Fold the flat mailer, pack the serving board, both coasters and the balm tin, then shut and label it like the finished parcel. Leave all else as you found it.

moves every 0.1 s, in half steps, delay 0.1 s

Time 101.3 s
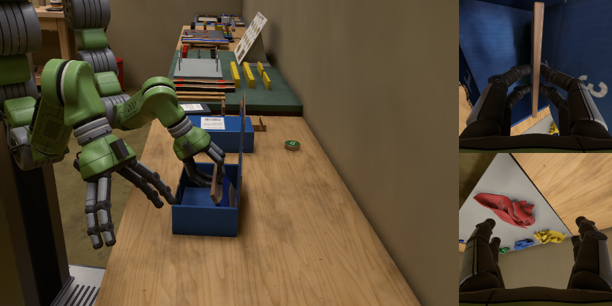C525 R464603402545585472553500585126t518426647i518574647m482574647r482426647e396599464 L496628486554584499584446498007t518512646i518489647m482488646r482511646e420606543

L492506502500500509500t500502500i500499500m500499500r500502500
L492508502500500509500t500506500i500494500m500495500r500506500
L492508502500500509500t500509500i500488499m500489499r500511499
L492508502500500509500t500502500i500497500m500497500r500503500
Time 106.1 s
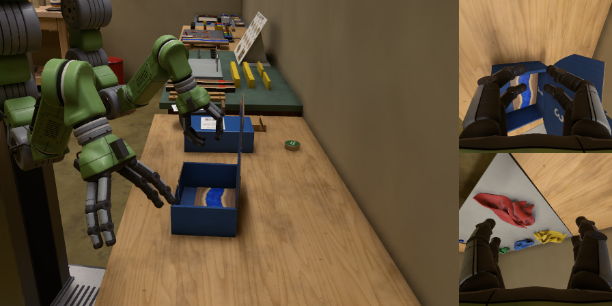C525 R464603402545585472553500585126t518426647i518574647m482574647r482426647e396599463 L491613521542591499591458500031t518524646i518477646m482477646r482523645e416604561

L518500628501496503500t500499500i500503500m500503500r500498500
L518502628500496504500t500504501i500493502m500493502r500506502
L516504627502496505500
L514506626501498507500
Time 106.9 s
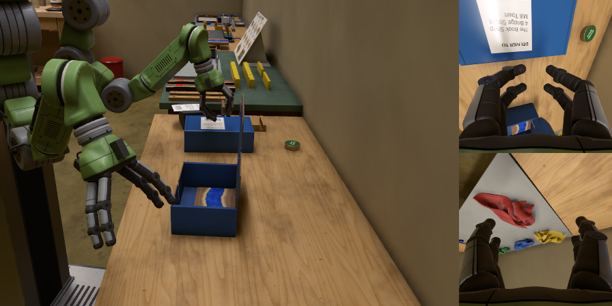C525 R464603402545585472553500585126t518426647i518574647m482574647r482426647e396599463 L497614573535594500593465504032t518524646i518477646m482476646r482523646e415603577

L509506627501498514500
L507508626502498517500
L505506625501498519500
L503508624501498519500
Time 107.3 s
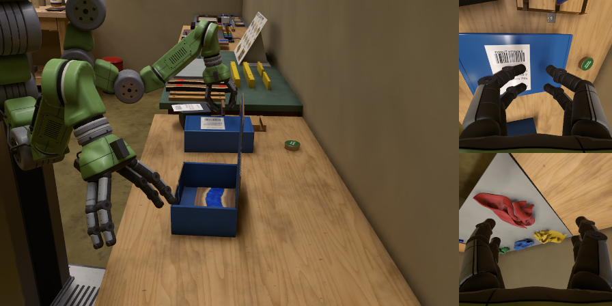C525 R464603402545585472553500585126t518426647i518574647m482574647r482426647e396599463 L499617602524597499597476505032t518524646i518476646m482476646r482523646e421597585

L501506625503498520500
L498506622502498522500
L496504616502498522500
L496502591502498517500
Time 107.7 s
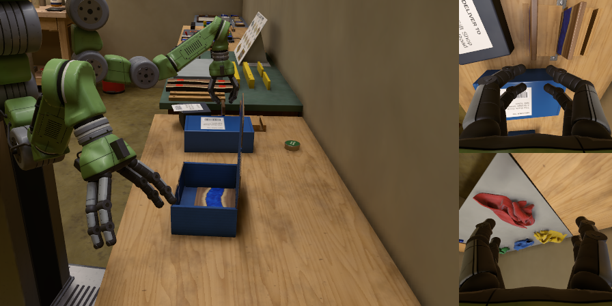C525 R464603402545585472553500585126t518426647i518574647m482574647r482426647e396599463 L499619628509600499599491506032t518524646i518476646m482476646r482523646e431587596

L498500551503500511500
L497500519
L496498503502500501500
hold
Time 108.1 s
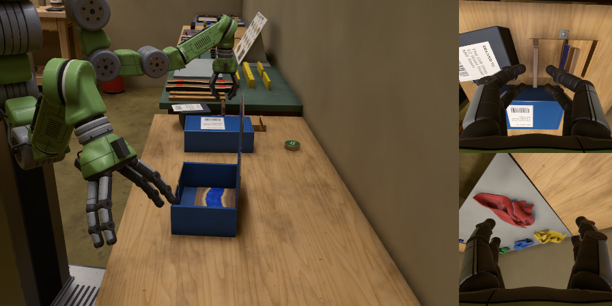C525 R465603402545585472553500585126t518426647i518574647m482574647r482426647e396599464 L499619641500600500600500506032t518524646i518476646m482476646r482523646e436581603

hold
hold
L501518498
L501536498500498500500e497518496
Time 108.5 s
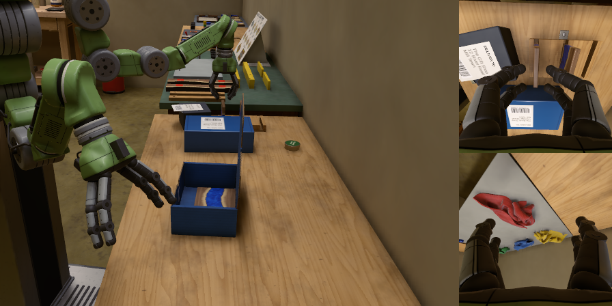C525 R464603402545585472553500585126t518426647i518574647m482574647r482426647e396599464 L498619641500600500600500506032t518524646i518476646m482476646r482523646e436581603

L498544499e494520494
L498540499503496499500t500498500i500502500m500502500r500498500
L498526499t500496500i500505500m500505500r500496500
L498510499
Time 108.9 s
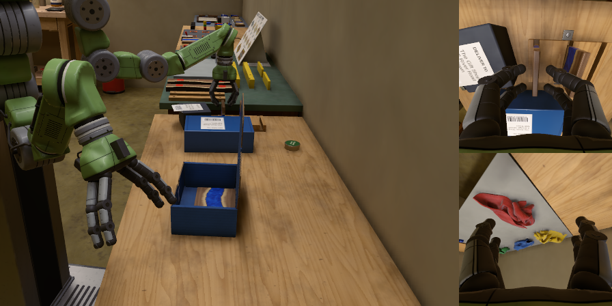C525 R464603402545585472553500585126t518426647i518574647m482574647r482426647e396599463 L499628641500600500600500508031t518524646i518476646m482476646r482523646e435585602

L498502499t500496500i500505500m500505500r500496500
L498502499t500496500i500505500m500505500r500496500
Lt500496500i500505500m500505500r500496500
L498500499t500496500i500505500m500505500r500496500
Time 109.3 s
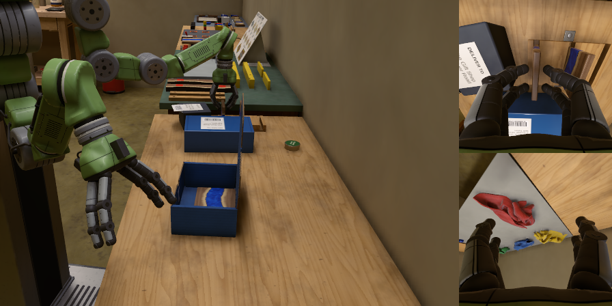C525 R464603402545585472553500585126t518426647i518574647m482574647r482426647e396599463 L499629641500600501600500509021t518519646i518482646m482482646r482519646e435587602

L498500499t500496500i500505500m500505500r500496500
L498502499t500496500i500505500m500505500r500496500
Lt500496500i500505500m500505500r500496500
Lt500499500i500505500m500501500r500496500
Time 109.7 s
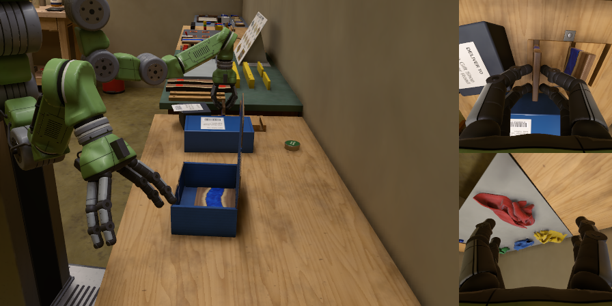C525 R464603402545585472553500585126t518426647i518574647m482574647r482426647e396599463 L499630641500600501600500508010t518514646i518488647m482487647r482514646e435587602

Lt500501500i500500499r500498500
Lt500491497i500513494m500514494r500488495
L498494499t500482491i500525486m500526486r500475487
L499464497499500497500t500475486i500534479m500535478r500467479
L501430489501500494500t500477487m500533479
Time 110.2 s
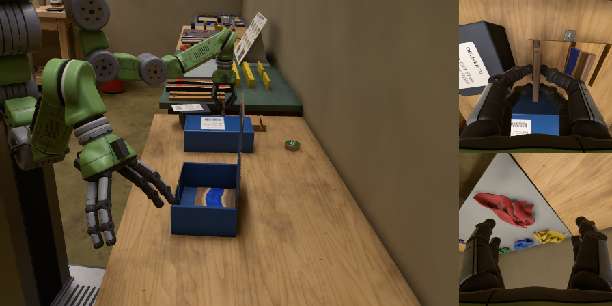C525 R464603402545585472553500585126t518426647i518574647m482574647r482426647e396599463 L499630641500600501600500509007t518513646i518490646m482489646r482512646e435587602

Re500502500 L508410468503500486500i500532480e490462481
Re501504498 L515408442508500477500t500478488m500532480r500468481e478472465
Re501504498 L517410418509498471500e467488452
L513418400508498468500
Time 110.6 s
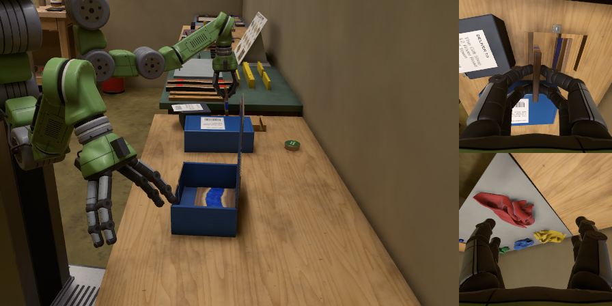C525 R465603402545585472553500585126t518426647i518574647m482574647r482426647e396599463 L501613635510599504599490509005t518511646i518491646m482490646r482511646e432581598

L503430388507500470500
L495446379508500473500
L485464372507500474500
L477480370505500478500
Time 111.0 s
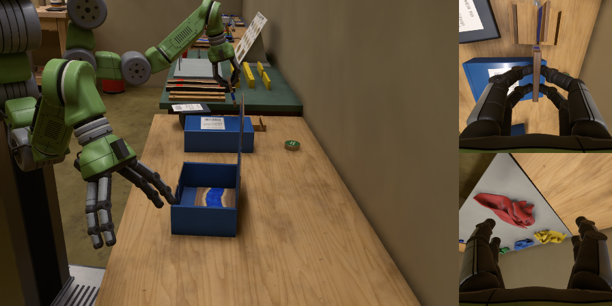C525 R464603402545585472553500585126t518426647i518574647m482574647r482426647e396599463 L503600616529595510595470508005t518511646i518491646m482490646r482511646e424584587

L471494368504502480500
L471502368503502481500
L468510369501502485500
L466516370502504488500
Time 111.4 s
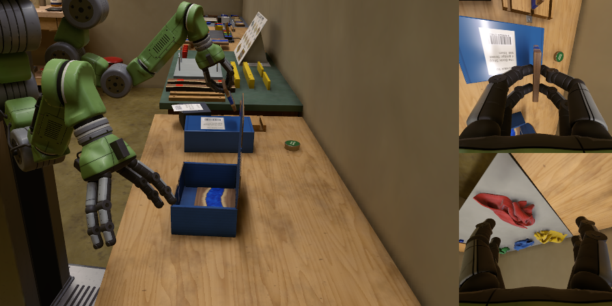C525 R464603402545585472553500585126t518426647i518574647m482574647r482426647e397599463 L499596585546587515588453505005t518511646i518491646m482490646r482511646e412592577

L465520372501504489500
L465520372501504489500
L466522373499504493500
L466524373498504495500
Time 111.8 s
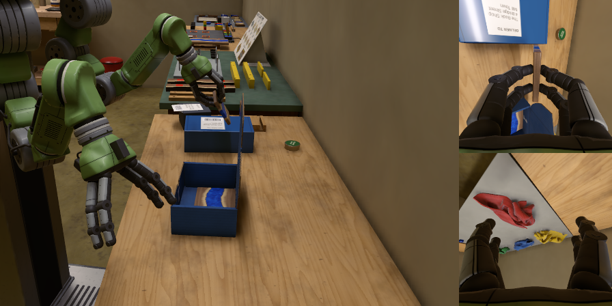C525 R464603402545585472553500585126t518426647i518574647m482574647r482426647e397599463 L492599558554583515583445503005t518511646i518491646m482490646r482511646e405598572

L466524373497504496500
L469522372496506498500
L471520373496506500500
L472518371496506503500
